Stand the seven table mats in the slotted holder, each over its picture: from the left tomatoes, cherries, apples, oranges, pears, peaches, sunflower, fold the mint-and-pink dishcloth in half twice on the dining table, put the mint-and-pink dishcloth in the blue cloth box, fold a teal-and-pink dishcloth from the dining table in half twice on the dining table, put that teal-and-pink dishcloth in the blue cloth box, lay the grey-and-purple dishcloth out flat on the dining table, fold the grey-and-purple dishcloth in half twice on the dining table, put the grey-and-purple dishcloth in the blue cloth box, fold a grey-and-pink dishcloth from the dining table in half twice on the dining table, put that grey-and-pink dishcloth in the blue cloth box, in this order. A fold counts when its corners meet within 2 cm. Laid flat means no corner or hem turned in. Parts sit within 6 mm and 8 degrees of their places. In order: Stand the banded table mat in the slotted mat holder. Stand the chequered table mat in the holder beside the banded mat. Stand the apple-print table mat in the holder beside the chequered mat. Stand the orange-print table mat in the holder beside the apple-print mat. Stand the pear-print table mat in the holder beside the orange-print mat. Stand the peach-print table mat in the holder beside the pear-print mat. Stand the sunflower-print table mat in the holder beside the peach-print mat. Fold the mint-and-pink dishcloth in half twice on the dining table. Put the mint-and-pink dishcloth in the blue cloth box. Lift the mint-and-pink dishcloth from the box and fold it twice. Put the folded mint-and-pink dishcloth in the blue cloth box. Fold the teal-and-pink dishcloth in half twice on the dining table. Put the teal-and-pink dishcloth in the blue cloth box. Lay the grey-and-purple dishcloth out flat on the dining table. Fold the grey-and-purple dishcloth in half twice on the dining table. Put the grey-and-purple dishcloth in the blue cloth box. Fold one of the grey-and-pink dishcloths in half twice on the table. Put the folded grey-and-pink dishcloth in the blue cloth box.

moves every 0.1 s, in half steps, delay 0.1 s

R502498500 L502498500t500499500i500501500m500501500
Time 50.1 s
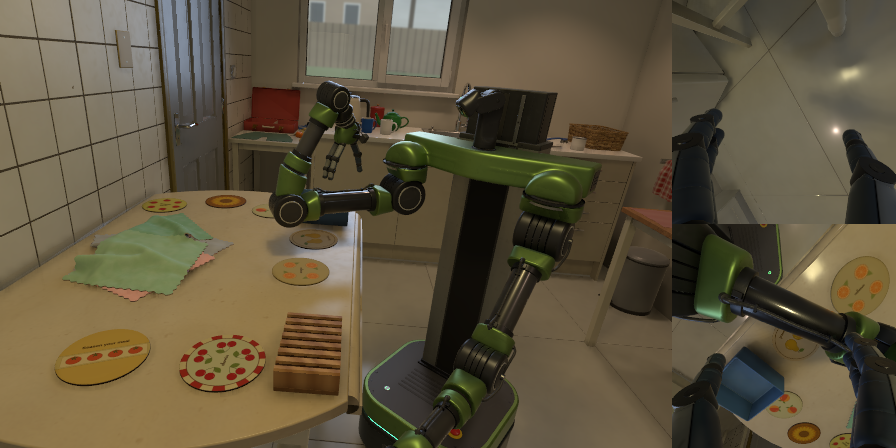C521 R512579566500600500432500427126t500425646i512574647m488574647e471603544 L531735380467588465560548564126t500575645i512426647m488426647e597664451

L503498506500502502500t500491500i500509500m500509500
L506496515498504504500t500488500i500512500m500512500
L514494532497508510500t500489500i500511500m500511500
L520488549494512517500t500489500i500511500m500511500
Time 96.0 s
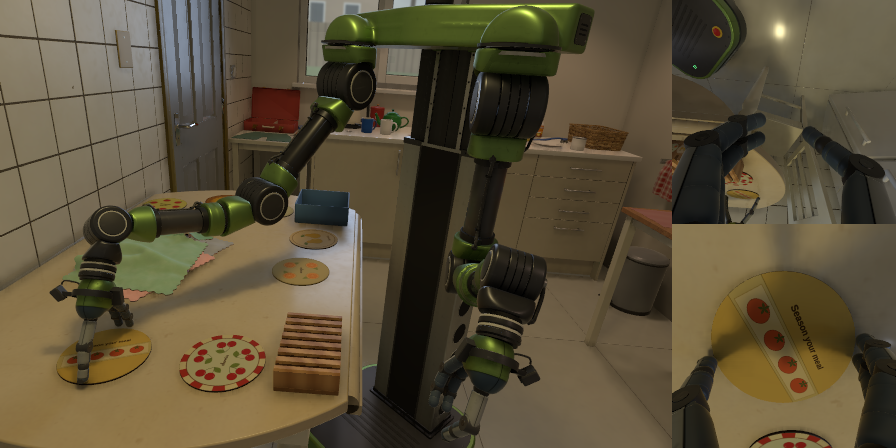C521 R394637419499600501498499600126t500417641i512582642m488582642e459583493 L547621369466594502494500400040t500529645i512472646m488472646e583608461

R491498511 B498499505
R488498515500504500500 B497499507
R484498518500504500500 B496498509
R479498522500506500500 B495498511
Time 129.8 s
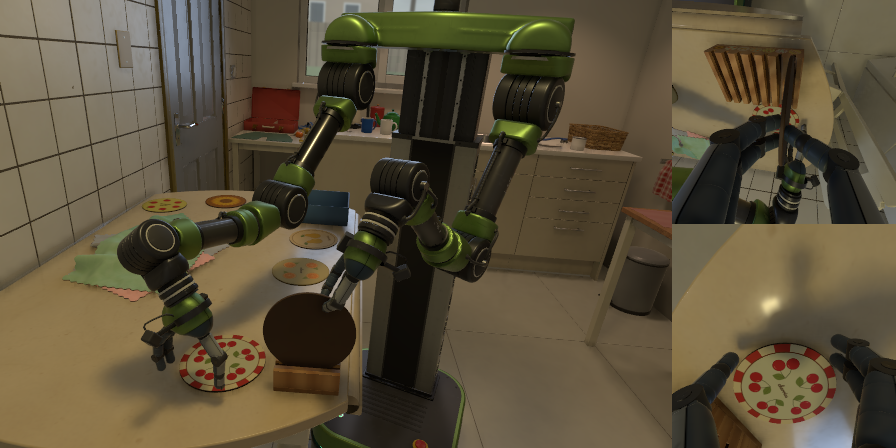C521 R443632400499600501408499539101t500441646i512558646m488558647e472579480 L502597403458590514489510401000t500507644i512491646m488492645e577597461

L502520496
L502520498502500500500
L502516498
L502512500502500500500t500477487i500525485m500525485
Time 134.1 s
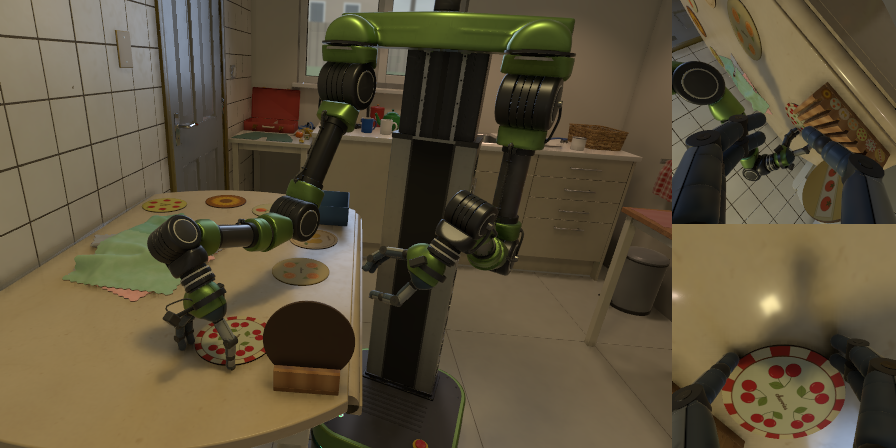C521 R443639423499600499413500550100t500441646i512558646m488558646e481597502 L526607443420549534516573433039t500528645i512472647m488473647e613608499

R502502565502514498500t500500499m500500501 L520552549532478518500
R502502565500514498500 L518552549532478516500
R504500563500516498500 L518552549530478516500
R504502563500518500500 L518552551530478516500
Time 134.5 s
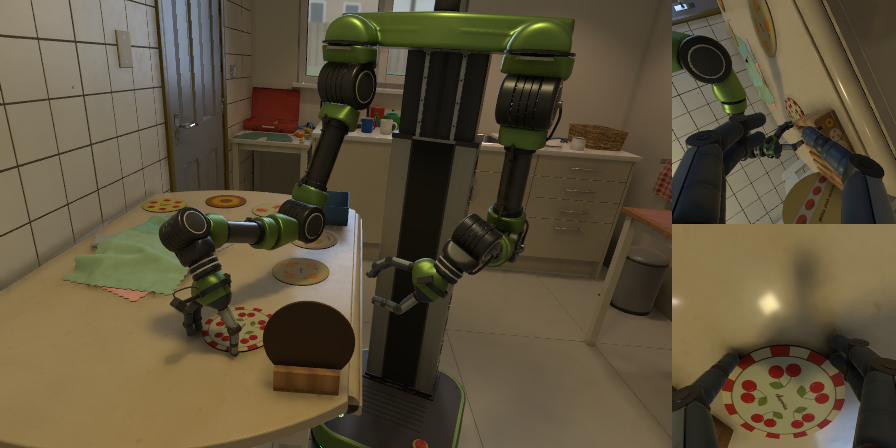C521 R443639434499600500418500557101t500440645i512558646m488558646e484601510 L529615451411534531515585450039t500528645i512472647m488473647e622605513

R508502563500522500500 L518552551530478516500
R510502566500524500500t500500501 L518552551530478516500
R512502564500526498500 L518552551530478516500
R513502562500528498500 L516552550530478518500
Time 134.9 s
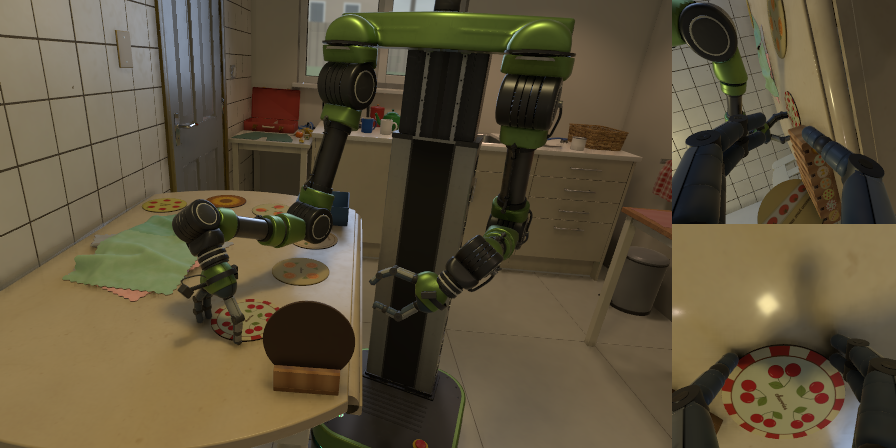C521 R445639445499600500425499567101t500440645i512558646m488558647e490605519 L532624459405520524512594469039t500528645i512472647m488473647e630600525

R515502562500530498500 L513556546532478518500
R515502562500530498500t500501500 L507558541530478516500
R515502562500530498500 L500562530529480514500
R515502558500528500500t500502500 L494560519525482513500
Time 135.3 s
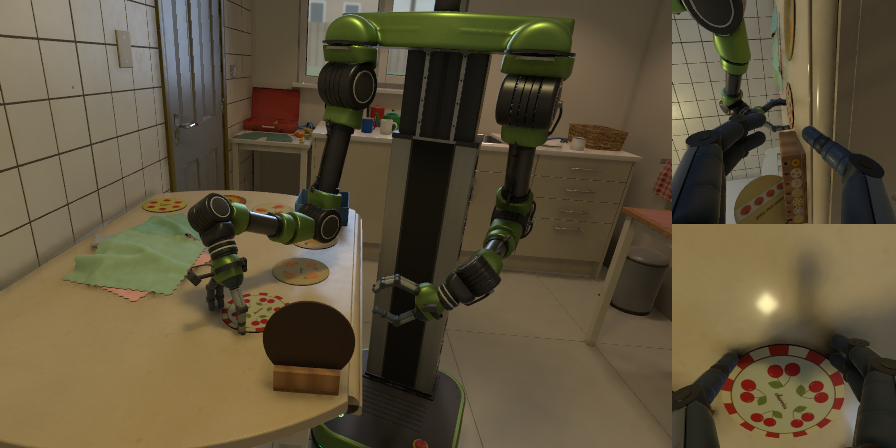C521 R447639455500600500438500578101t500440645i512558646m488558647e497607527 L534634466401507514505599488039t500528645i512472647m488473647e635596532

R513502546500524500500 L491548509519486510500
R510504533500518500500 L494534503513490506500
L496518502
hold
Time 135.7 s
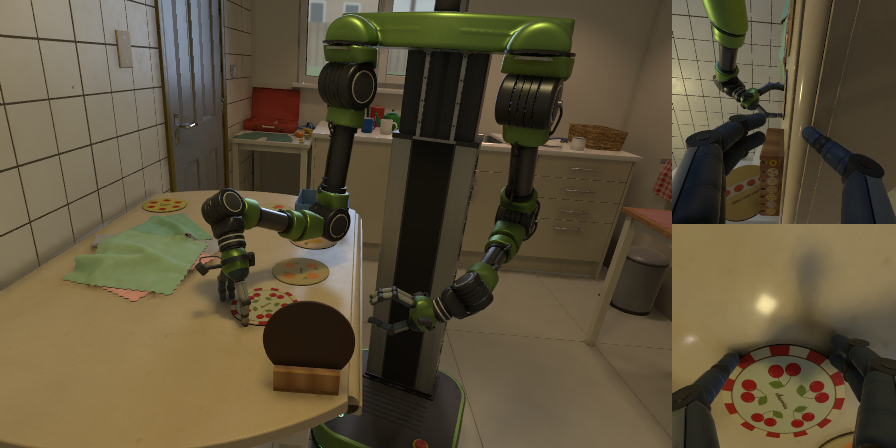C521 R449639462499600500449500586100t500441645i512558646m488558647e502608532 L532641468400500506500600499039t500528645i512472647m488473647e637597530

R502502504 L500502502500500500500
hold
hold
R509502505500504500500
R519502508500510500500
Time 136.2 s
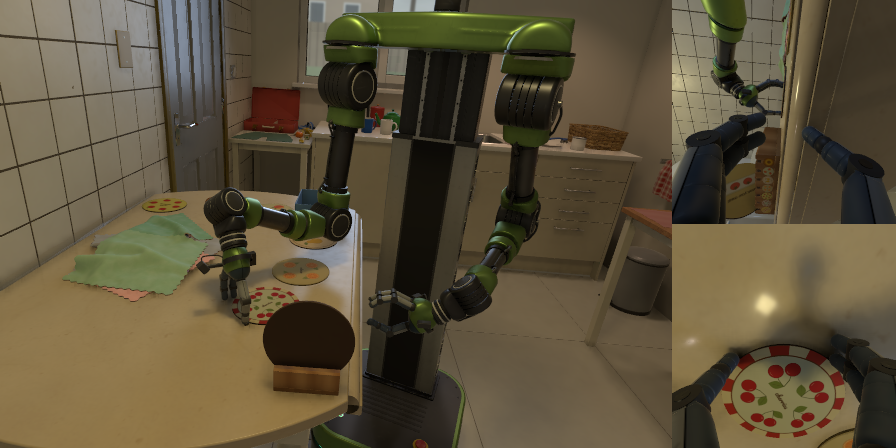C521 R449639463500600500449499586100t500441645i512558646m488558647e502608532 L532642468400500506500600500039t500528645i512472647m488473647e637597530

R537502513498518500500
R554502519498524500500
R566502522498528500500t500500501m500499500
R574502523500530498500
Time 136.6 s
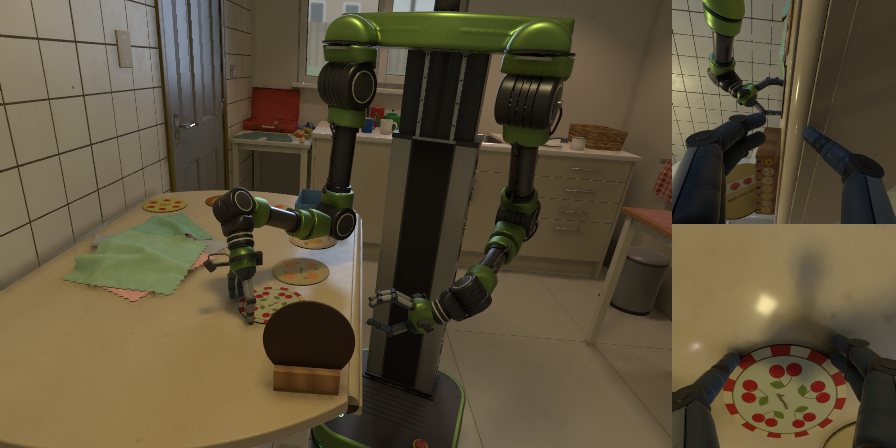C521 R455639465499600500459499591101t500441645i512558646m488560646e509608539 L532642468400500506500600500039t500528645i512472647m488473647e637597530

R574502519500528498500m500498500 L500500500
R575502515498524498500
R573502511498518500500
R572502507500514500500
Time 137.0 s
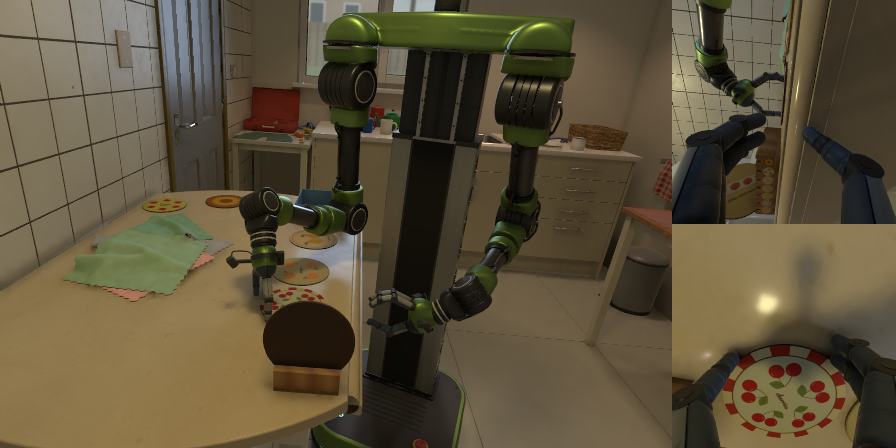C521 R467639468500600500473500596101t500440646i512558646m488559646e517607549 L532642468400500506500600500039t500528645i512472647m488473647e637597530

R570502503500510500500t500501499
R570502501500508500500
R570502501500506498500
R568502500500506498500m500498501
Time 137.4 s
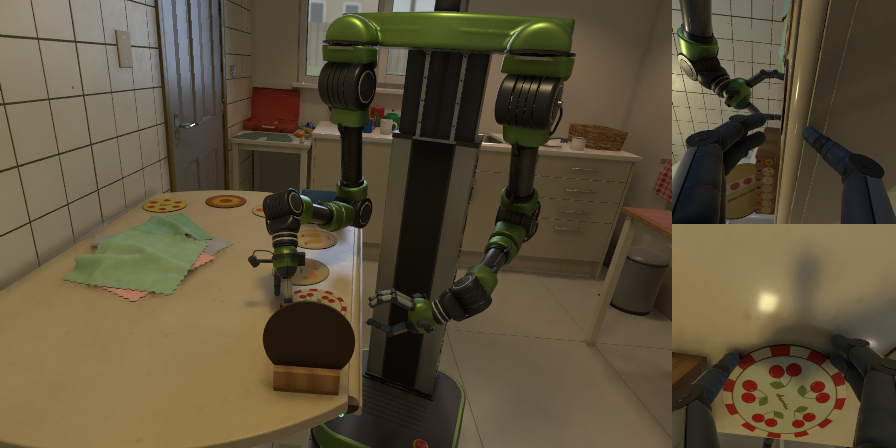C521 R479639468499600501479499598101t500441645i512558646m488559646e519606557 L532642468400500506500600500039t500528645i512472647m488473647e637597530

R561502499
R550502500
R542502499498502500500
R538502499
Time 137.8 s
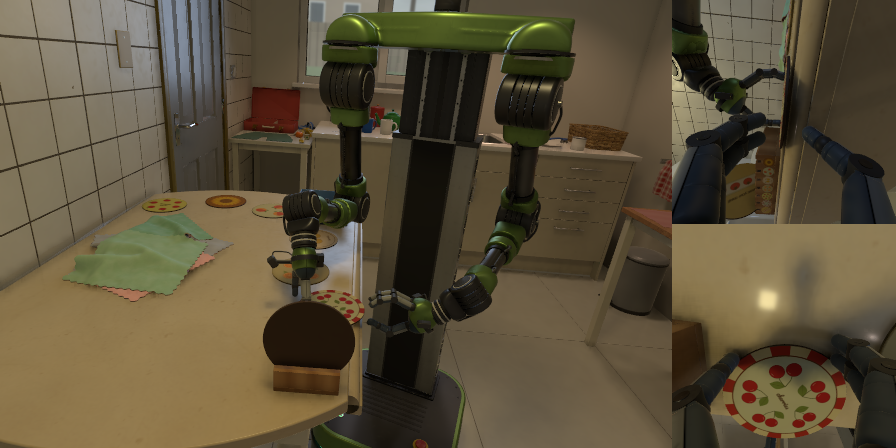C521 R489639468500600501481499598101t500441645i512558646m488559647e518605562 L532642468400500506500600500039t500528645i512472647m488473647e637597530

R531502498t500500501m500497500
R522502499
Rm500496500
R506502499
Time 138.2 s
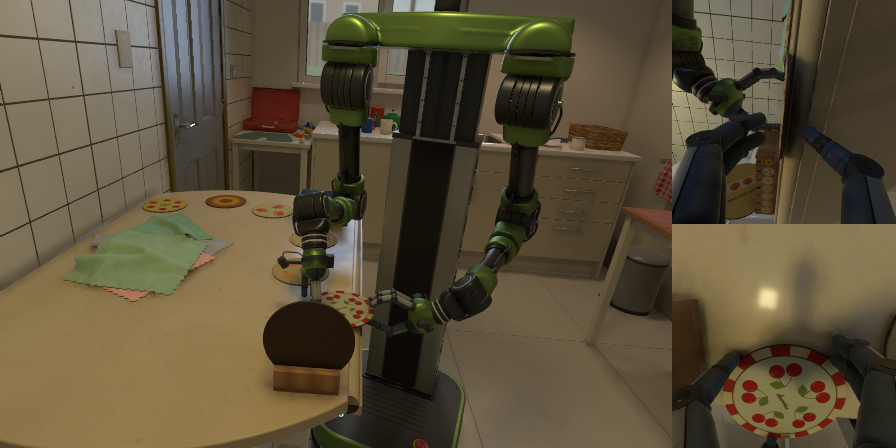C521 R494639468499600500482499598101t500441646i512558646m488559646e517604565 L532642468400500506500600500039t500528645i512472647m488473647e637597530

Rm500497501
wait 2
R498494500t500490499i500509500m500507501 Lt500496500i500505500m500505500
R494482501t500480498i500517500m500517500
R482460502t500472492i500524494m500527493 Lt500496500i500505500m500505500
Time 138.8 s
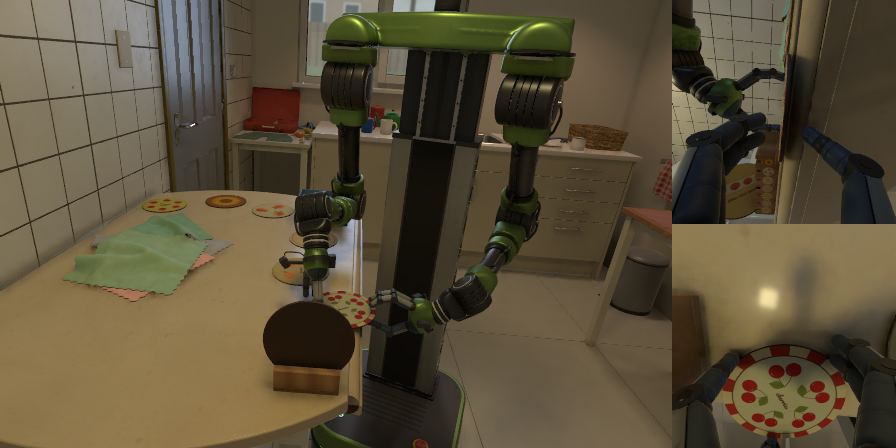C521 R494638468500600501482499598110t500436646i512563647m488562647e517604564 L532642468400500506500600500035t500527645i512474647m488475647e637597530

R467442506500502500500t500474487i500525488m500527487 Lt500496500i500505500m500505500
R442436513500504500500t500480486i500523486m500523486 Lt500496500i500505500m500505500
R419442522500508500500t500484488 Lt500496500i500505500m500505500
R402456528500510500500t500487489 Lt500496500i500505500m500505500
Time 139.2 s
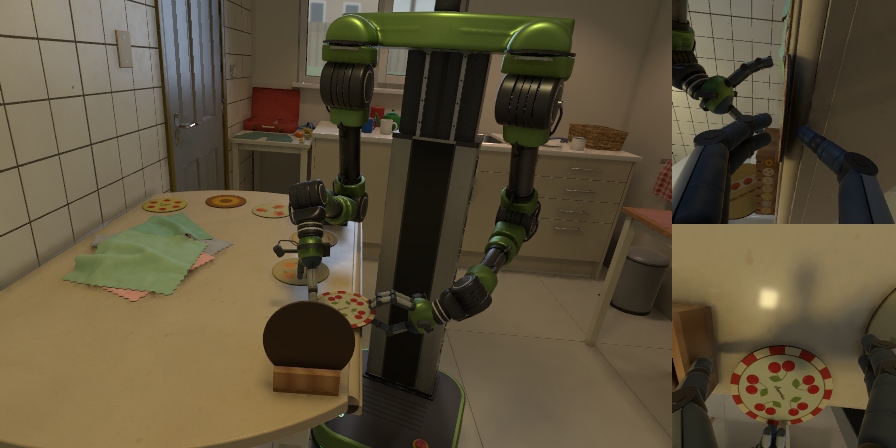C521 R488629470500600500483500599126t500407634i512593635m488593635e519606558 L532642468400500506500600500024t500522645i512480647m488480647e637597530

R395466534500512500500t500496497 Lt500496500i500505500m500505500
R391474535500512500500t500499499 Lt500496500i500505500m500505500
R391476537502512500500t500499499 Lt500496500i500506500m500505500
R389478537502512502500 Lt500496500i500506500m500505500
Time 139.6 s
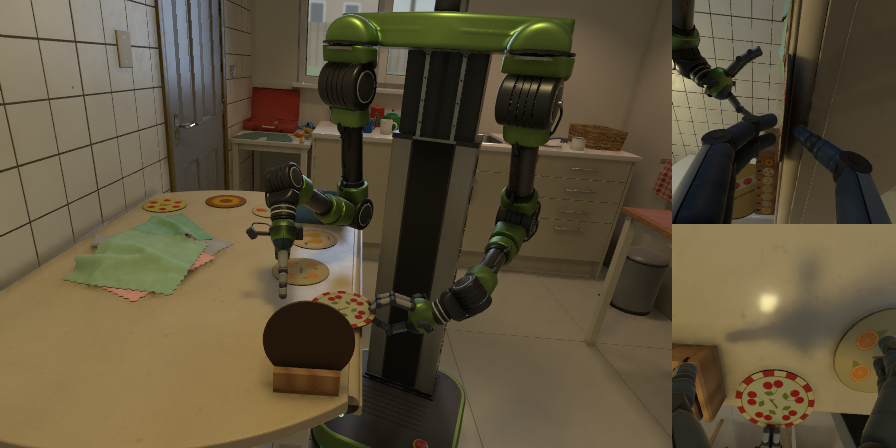C521 R468623476501600499491501600126t500403631i512598632m488597632e519607548 L532642468400500506500600500013t500517645i512487647m488487647e637597530

R391478537502512502500 Lt500496500i500506500m500505500
R391478537502512502500 Lt500496501i500506500m500505500
R391478537502512500500 Lt500496501i500506500m500505500
R390478539502512500500 Lt500495500m500505500
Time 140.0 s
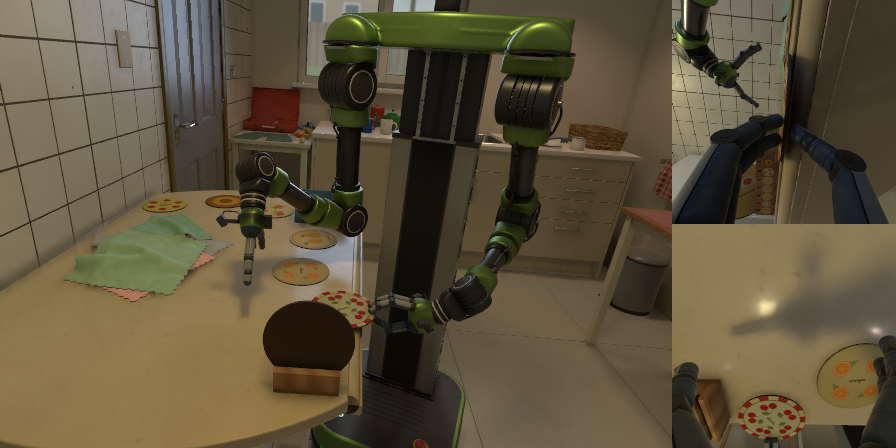C521 R451620482500600500497500600126t500403631i512598632m488597632e510608539 L532642468400500506500600500003t500513646i512492647m488492647e637597530

R399482538500512500500 Lt500494497i500505497m500504498
R428488528 Lt500483490i500514492m500513493
R464494516 Lt500473483i500522487m500521488
R491498505502502502500 Lt500471481i500525486m500523487
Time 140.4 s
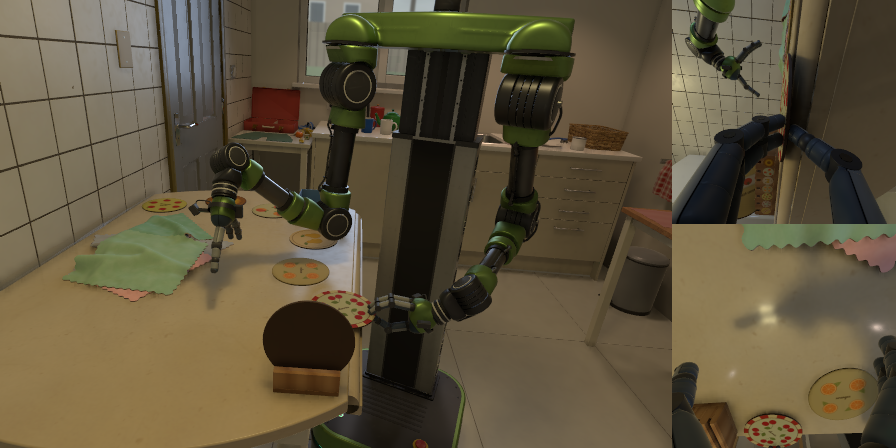C521 R435617487501600499503500600126t500403631i512598632m488597632e501608535 L532642468400500506500600500000t500510645i512494646m488494646e637597530

Lt500472482
R502498500 Lt500473483m500523487
R496498503
R466496516500504500500 L502494500
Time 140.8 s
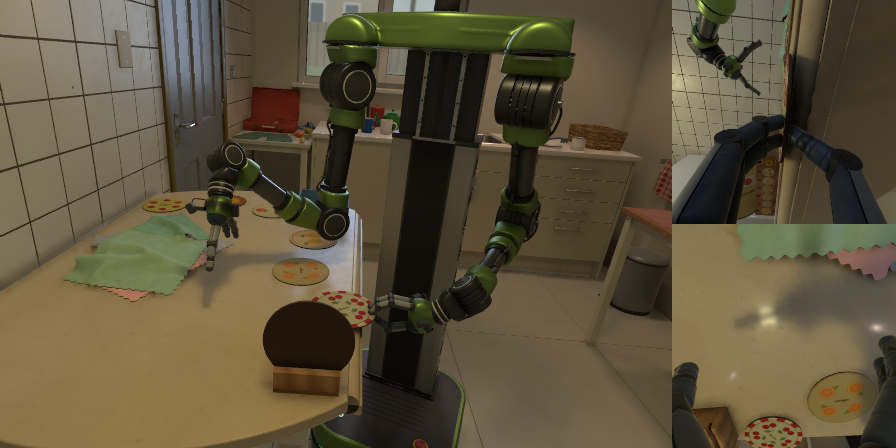C521 R435617488500600500504500600126t500403631i512598632m488597632e501608535 L532642468400500506500600500000t500509644i512494646m488494646e637597530

R430496530500508500500 L502488500
R404496543500512500500 L502474500498502500500
R395496548500512500500 L500462500494504497500
R395498550500512500500 L500448500492504497500
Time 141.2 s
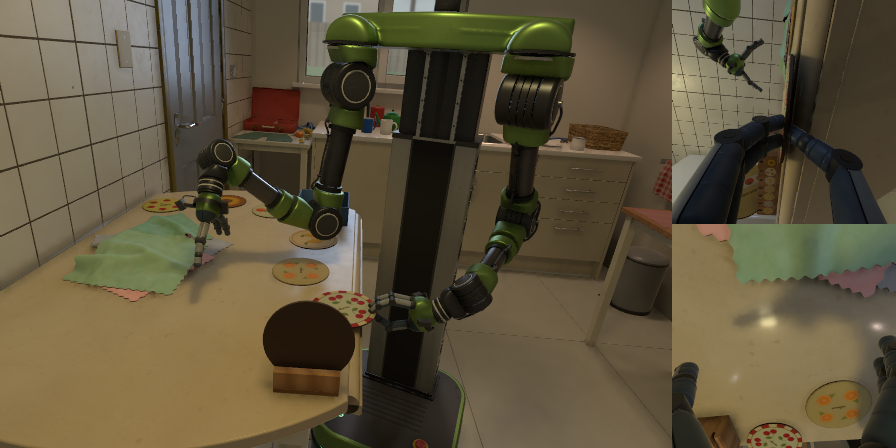C521 R423616493501600500509500600126t500403631i512598632m488597632e492607533 L532639468400500507500600499000t500509644i512494646m488494646e637596530

R395498550500512502500 L500442498491506495500
R395498550500512502500 L497436494487510494500
R395498550502512502500 L495432487481514492500
R395498550502512502500 L490430481475518489500
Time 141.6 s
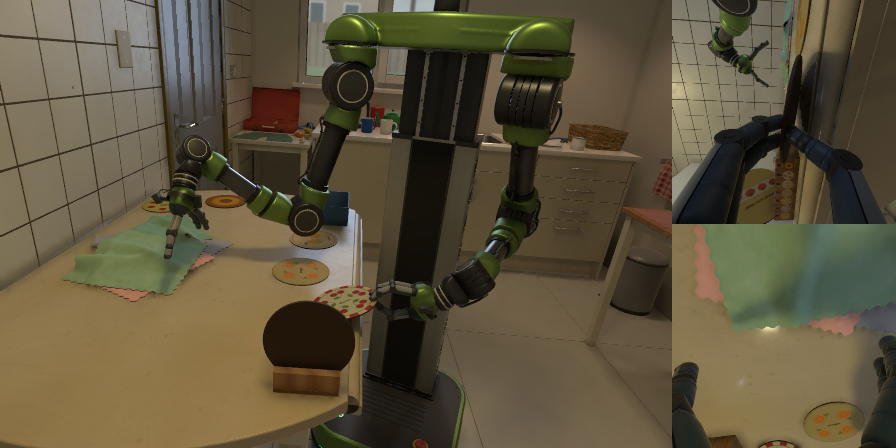C521 R405616501501600500516500599126t500403631i512598632m488597632e479603533 L532630467401504511504600493000t500508643i512494647m488494646e637596531

R395498550502512502500 L487432476472520484500
R397498550500512502500 L485438472468520484500t500475485i500526485m500524486
R397498550500512502500 L485442472468520484500
R397498550500512502500 L487444470468522484500
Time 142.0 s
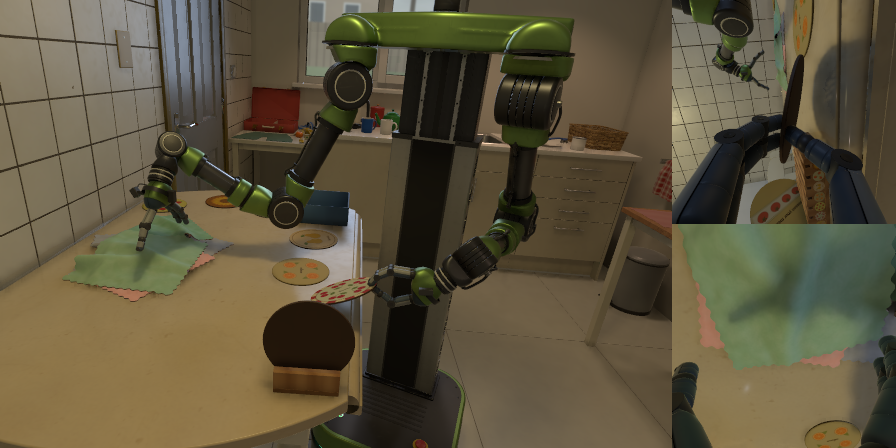C521 R386617510501600500523500597126t500403631i512598632m488597632e465598534 L529619463403516521511596475000t500508643i512494647m488494646e633600524

R397498550500512502500 L487444470468522484500
R397498552500512502500 L486446470468522484500
R399498550502512502500 L485446472468522484500
R406496547502512502500 L484448470468522484500
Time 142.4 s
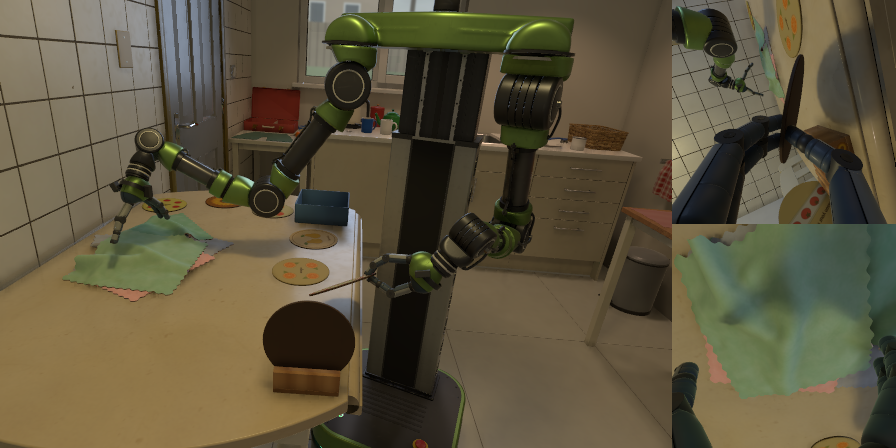C521 R366617519501600500530500595126t500403631i512598632m488597632e452590537 L526609458410532529516587453000t500508643i512494647m488494646e625605513

R417496540502510502500 L484448468466522484500
R438498531 L482452464466522482500
R459498521500504502500 L481454461466522482500
R480498512 L479458457468524484500
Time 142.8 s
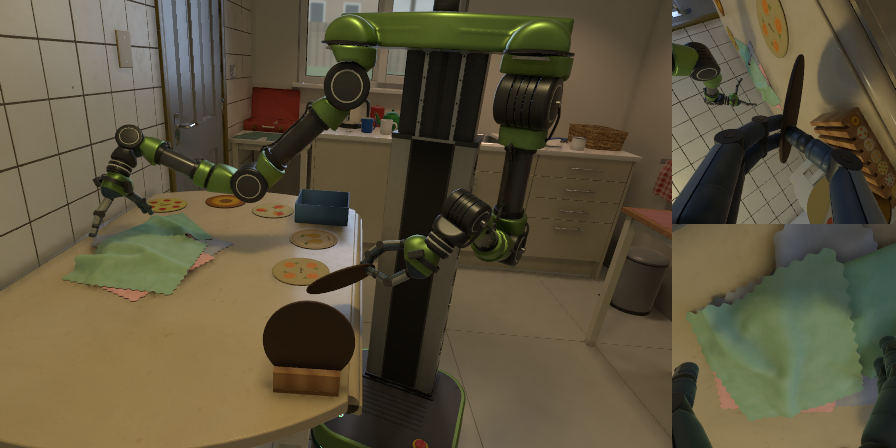C521 R354617525501600500534499594126t500403631i512598632m488597632e443582539 L523602453417545532517576437000t500508643i512494647m488494646e615608499

L477460455468524484500
L476462451468522484500
R502496500 L472464448468522484500
L471470442468522484500
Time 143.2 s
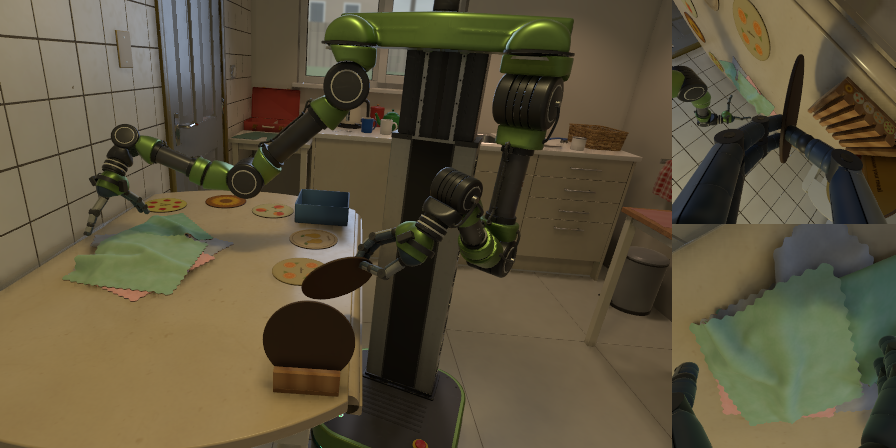C521 R352617526500600500535500594126t500403631i512598632m488597632e442581540 L519595445427559533514560421000t500508643i512494647m488494646e602608486

L469474438466522484500
L468476434466522482500t500476486i500526484m500525485
L466478431466520482500
L464480429468520484500
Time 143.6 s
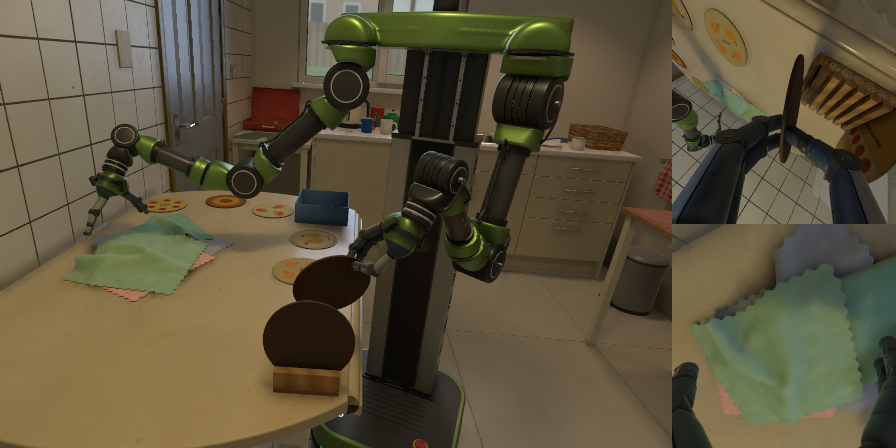C521 R352617526500600500535500594126t500403631i512598632m488597632e442582540 L514592434438573529507542410000t500508643i512494646m488494646e589604474

L464482429468522484500
L466482429466522484500
L466482431466522484500
L470482436469520486500
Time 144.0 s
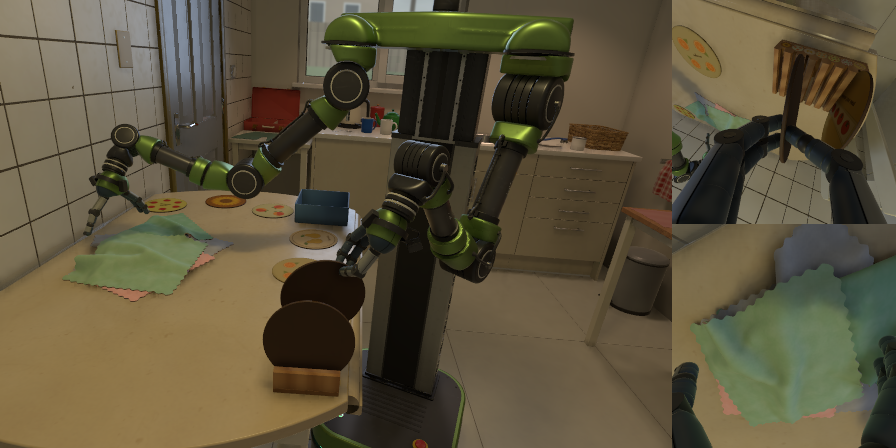C521 R352617526500600500535500594126t500403631i512598632m488597632e442582540 L507589421449583521498524403000t500508643i512494646m488494646e580599466

L473484442473516487500
L481488457479512491500
L487492472485508494500
L494496485
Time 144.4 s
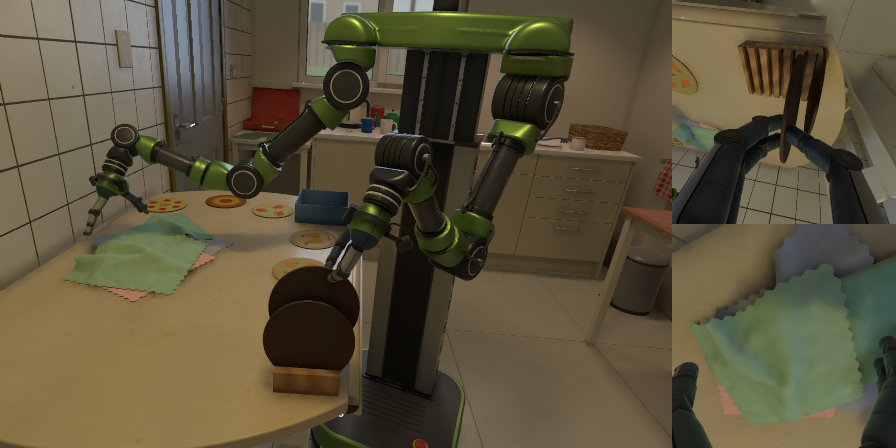C521 R352617526500600500535500594126t500403631i512598632m488597632e442582540 L503587411458590513490510401000t500508643i512494646m488494646e574596462

hold
L502498500
hold
hold
hold
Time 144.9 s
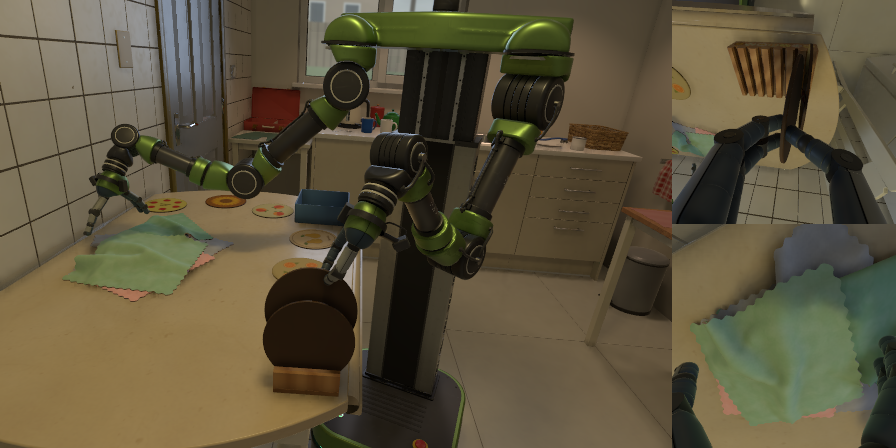C521 R352617526500600500535500594126t500403631i512598632m488597632e442582540 L502587410458590511489507401000t500508643i512494646m488494646e574596462

Lt500476487i500527484m500525484
hold
R504496500
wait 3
R502498500 L502500500502500500500
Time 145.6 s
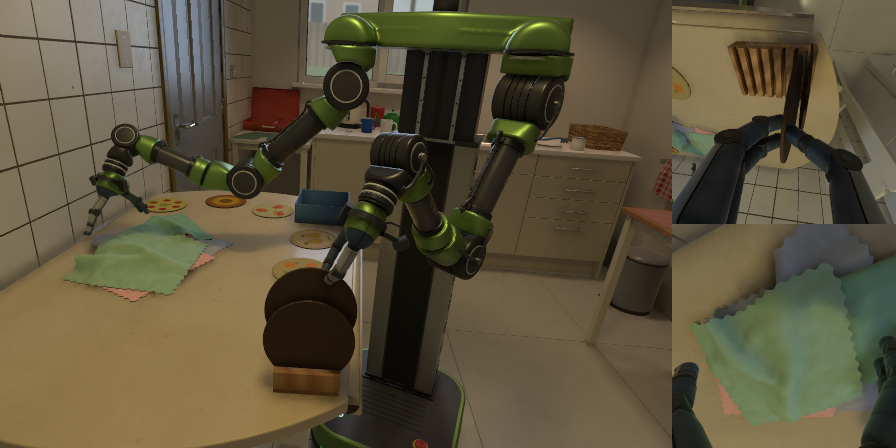C521 R353617526500600500535500594126t500403631i512598632m488597632e443582540 L502587410458590511489507401000t500509644i512494646m488494646e574596462

L502502500504502500500
L502506498506502499500
L504508498510502499500
L504510498510502499500
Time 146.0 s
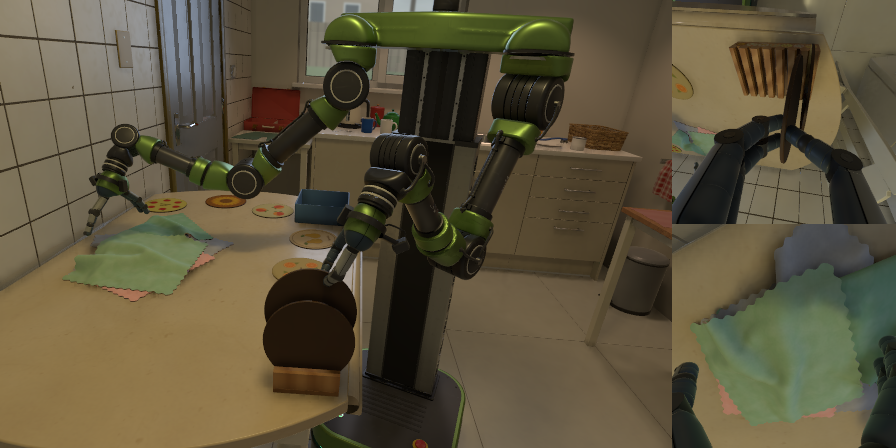C521 R352617526500600500535500594126t500403631i512598632m488597632e443582540 L502588410459590515488511401000t500509644i512494646m488494646e574595461

L504510498512502499500
L504508498510502499500
L504506500508502501500
hold
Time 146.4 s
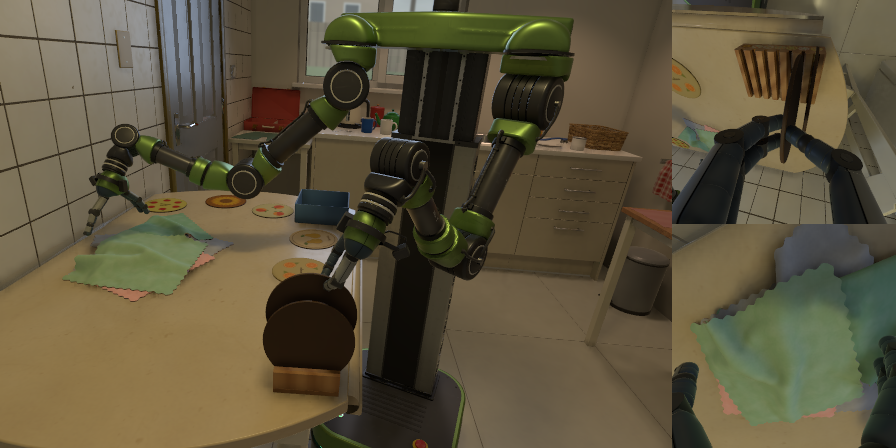C521 R352617526500600500535500594126t500403631i512598632m488597632e443582540 L502590410459589521487517402000t500509644i512494646m488494646e574595459

hold
L502500500t500477488i500527483m500526484
hold
hold
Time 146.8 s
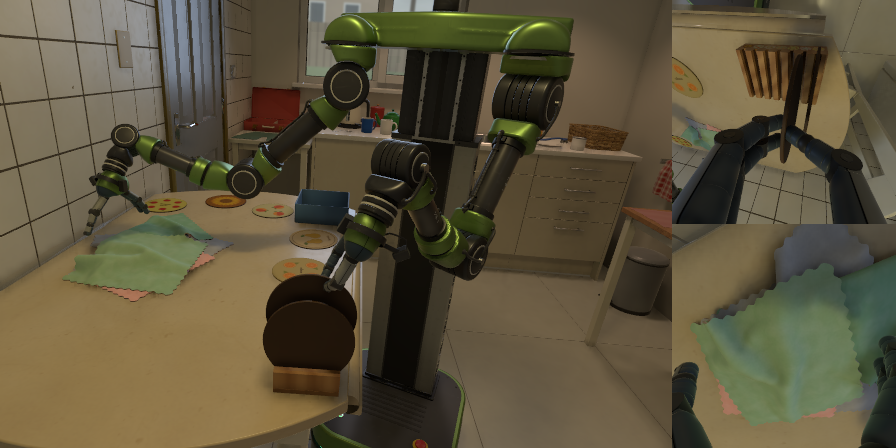C521 R352617526500600500535500594126t500403631i512598632m488597632e443582540 L502590410459589522486518403000t500509644i512494646m488494646e574595459

L502500500
L502504502
L503510504
L503514504
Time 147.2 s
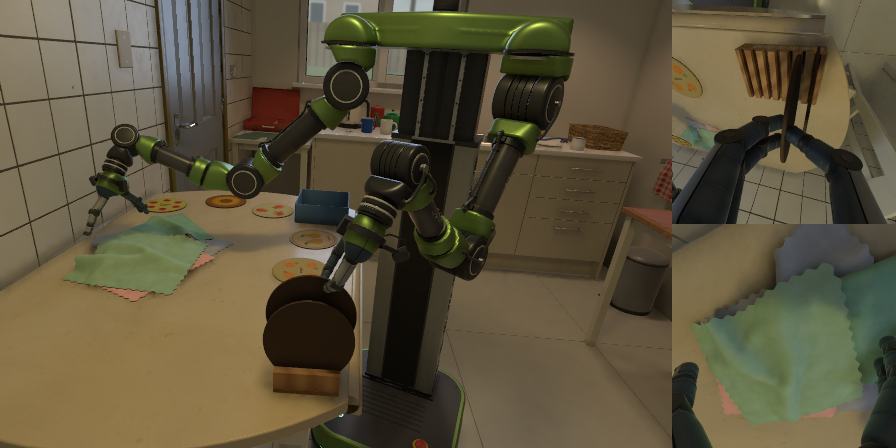C521 R352617526500600500535500594126t500403631i512598632m488597632e443582540 L502591410459589522486518402000t500509644i512494646m488494646e574595460

L503514504498500500500
L502514504
L501518506498500500500
L501522506498500500500
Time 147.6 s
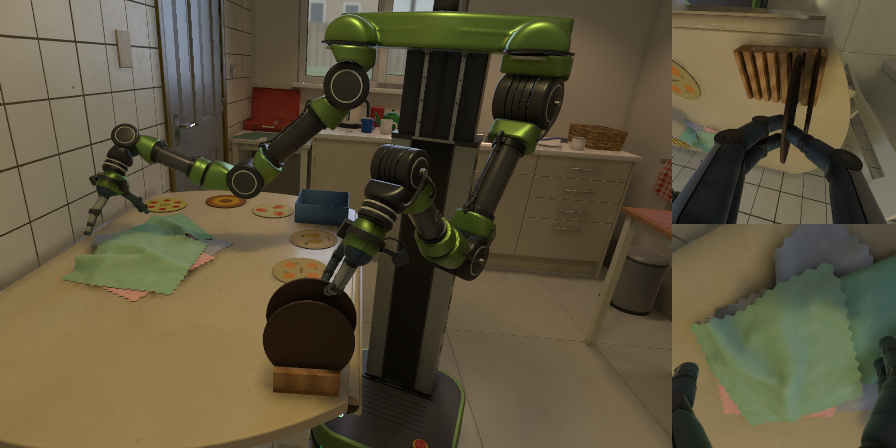C521 R353617526500600500535500594126t500403631i512598632m488597632e443582540 L502592410459589520486516402000t500509644i512494646m488494646e575596461

L501528506498500500500
L501534506498500498500t500473483i500524487m500523487
L501536506498500498500
L500538504
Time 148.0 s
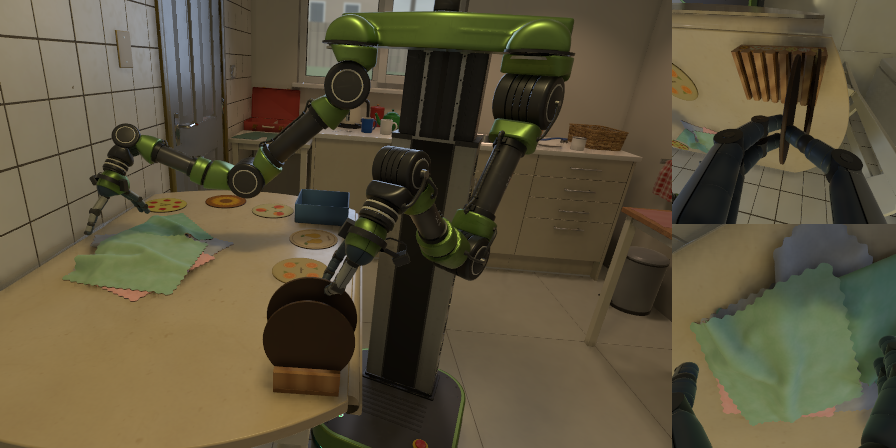C521 R353617526500600500535500594126t500403631i512598632m488597632e442581539 L503593411458589518486514402000t500506641i512492647m488492646e576597462

hold
L498528502t500479489i500528485
hold
Lt500483491i500531483
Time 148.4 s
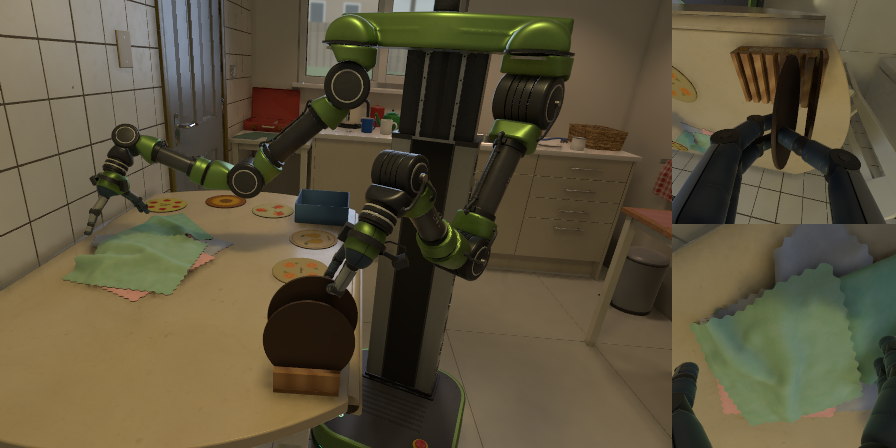C521 R353617526500600500535500594126t500403631i512598632m488597632e442581540 L503594411458589519486514402000t500501638i512488649m488489647e577597463

hold
Lt500498499i500510495m500507496
Lt500500501i500488500m500489499
Lt500500501i500489499m500490498
Lt500499500i500488499m500490498
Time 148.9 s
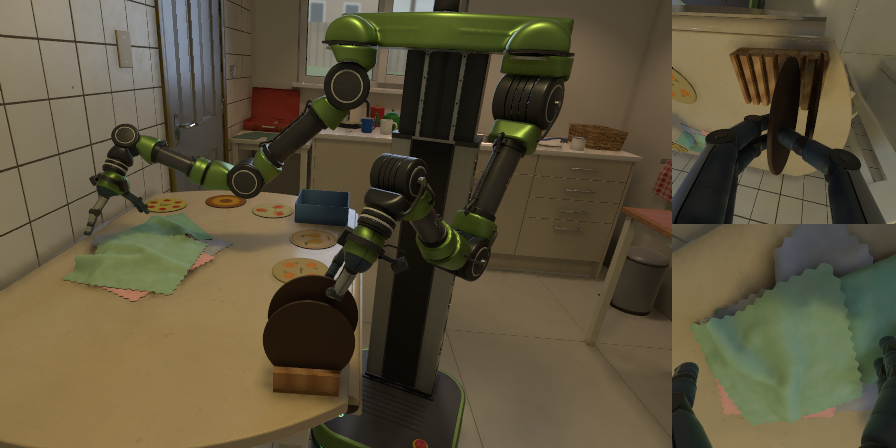C521 R352617525500600500535500594126t500403631i512598632m488597632e442582540 L502597411459589519486515402003t500501639i512481648m488482646e577598464

Li500491500m500489500
Li500497500m500495501
Li500501500m500499502
Lm500502501
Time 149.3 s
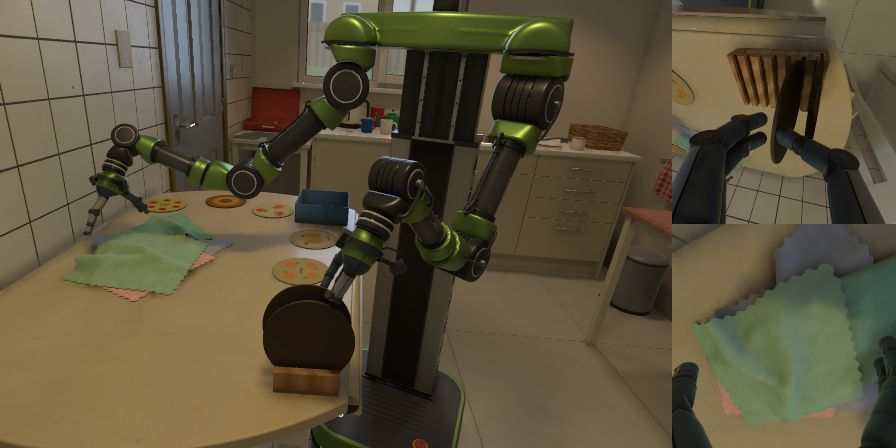C521 R352617526500600500535500594126t500403631i512598632m488597632e442582540 L502597411459589519487514402009t500501638i512474648m488474647e578598464

Li500502499
hold
hold
hold
hold
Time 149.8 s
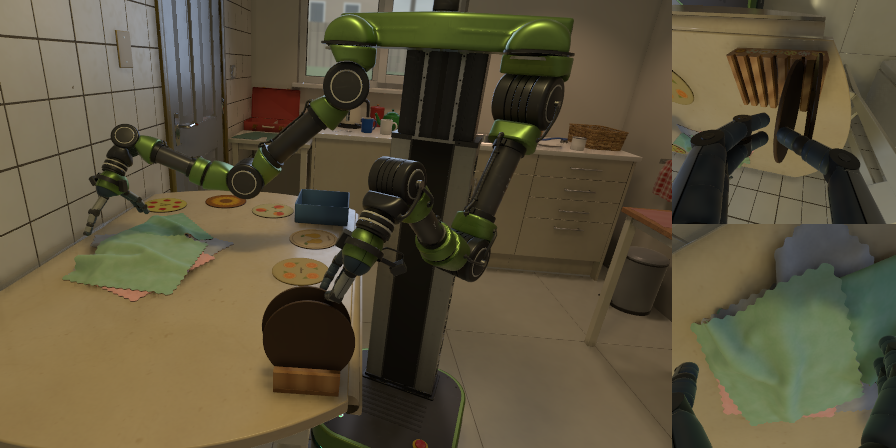C521 R352617526500600500535500594126t500403631i512598632m488597632e442582540 L502597411459589519487514402008t500502639i512476647m488476647e578598464

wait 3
L502498500
L502496500
L504494498
L504490498
